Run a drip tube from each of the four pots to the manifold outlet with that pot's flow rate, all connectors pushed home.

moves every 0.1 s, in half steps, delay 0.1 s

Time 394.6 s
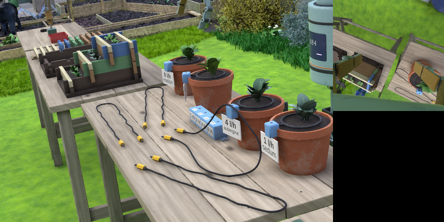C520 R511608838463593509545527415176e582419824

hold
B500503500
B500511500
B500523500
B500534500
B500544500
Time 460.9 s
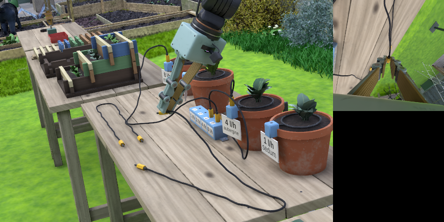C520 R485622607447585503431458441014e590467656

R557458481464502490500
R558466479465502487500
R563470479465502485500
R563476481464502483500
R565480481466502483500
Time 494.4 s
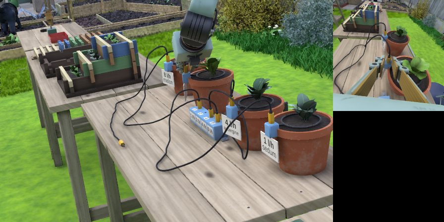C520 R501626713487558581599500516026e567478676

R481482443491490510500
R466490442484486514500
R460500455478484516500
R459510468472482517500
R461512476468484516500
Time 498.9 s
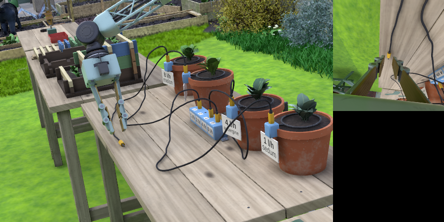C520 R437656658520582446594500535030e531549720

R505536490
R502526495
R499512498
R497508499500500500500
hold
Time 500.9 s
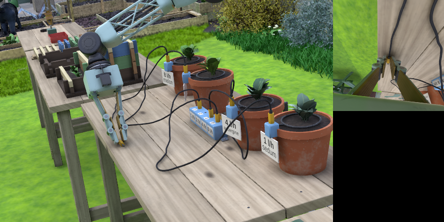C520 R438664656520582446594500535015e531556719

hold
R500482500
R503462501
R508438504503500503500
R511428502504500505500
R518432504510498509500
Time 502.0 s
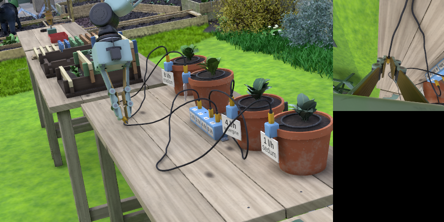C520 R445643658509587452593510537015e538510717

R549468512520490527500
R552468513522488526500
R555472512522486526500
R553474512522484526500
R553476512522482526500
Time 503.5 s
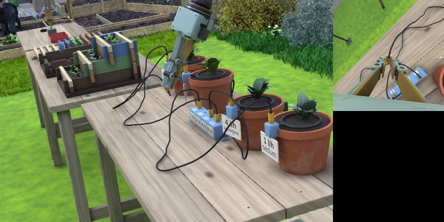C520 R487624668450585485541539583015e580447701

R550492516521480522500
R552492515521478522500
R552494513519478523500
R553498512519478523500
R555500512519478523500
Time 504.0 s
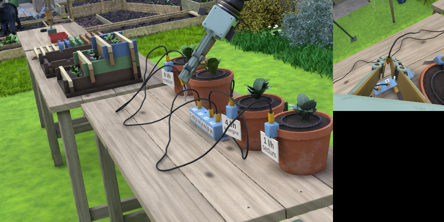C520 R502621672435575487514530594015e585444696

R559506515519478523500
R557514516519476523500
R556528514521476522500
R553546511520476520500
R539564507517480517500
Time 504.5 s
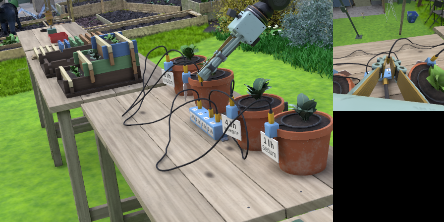C520 R518623676424563483488512598015e580452689

R518582504513486512500
R500580500507492508500
R489562500503498503500
R489536500
R496514499501500497500
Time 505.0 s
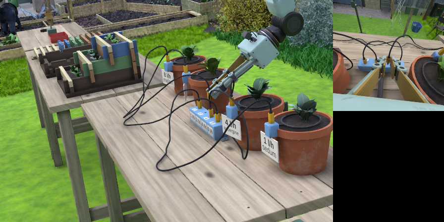C520 R522641677420556480476500597015e564479681

hold
hold
hold
R497502499
R488508496
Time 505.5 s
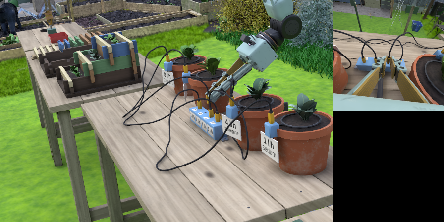C520 R522643677421557480476500597015e564480681

R479514495
R481518494
R490518497
R496518499
R498516501
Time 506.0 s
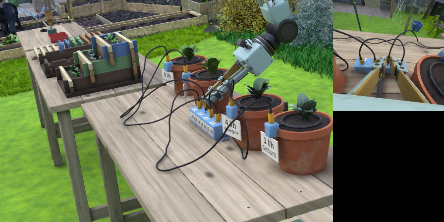C520 R518646676421557480476500597015e562483681

R500514500
R502516499
R500522500
R500522500
R500524500
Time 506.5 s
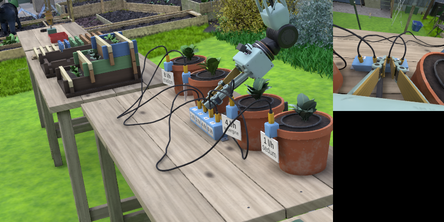C520 R518650676420557480476500597015e560488680

R497522499
R497520499
R497520499
hold
hold
R497510499
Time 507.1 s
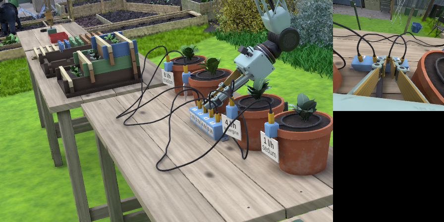C520 R518651676419555480476500597014e558491679

R500500500
R500498500
hold
hold
R500498500500500500511
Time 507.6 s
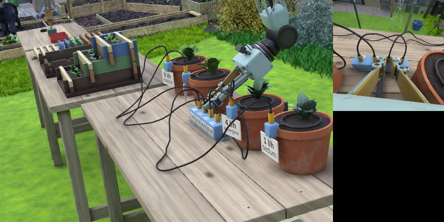C520 R518651676421558480476500597015e559488680

R500498500500500500500
hold
hold
R506496500
R516484503
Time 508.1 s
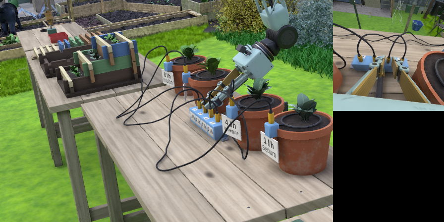C520 R518651676421558480476500597026e559488680

R525468506501500497500
R529448509501500496500
R526438508503500490500
R517438507503500486500
R512438504504500482500
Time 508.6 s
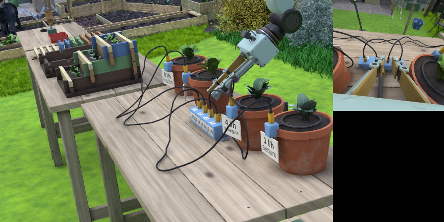C520 R525639677423561481475500597026e566474682

R507438502505500479500
R504436501505500479500
R503436501505500479500
R501434502507500478524
R500428500507500478500
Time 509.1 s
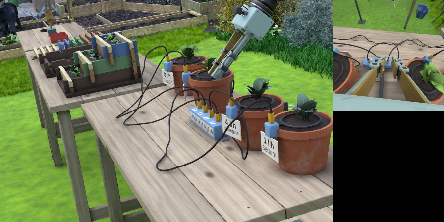C520 R526622678435574484476500597026e586444694

R499432498505500479500
R497446499502500487500
R497468499
R500488500
R500496500500500500500
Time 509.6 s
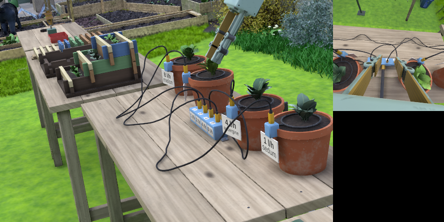C520 R526608678444582486476500597050e604426704

R498500501
hold
hold
hold
hold
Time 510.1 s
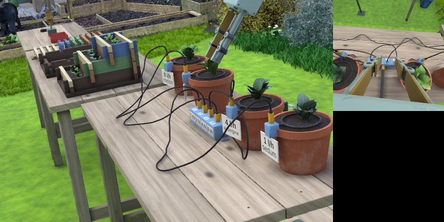C520 R526608678444582486476500597050e604426704

hold
hold
hold
hold
hold
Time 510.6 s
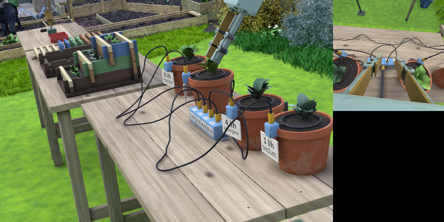C520 R526608678444582486476500597050e604426704

done
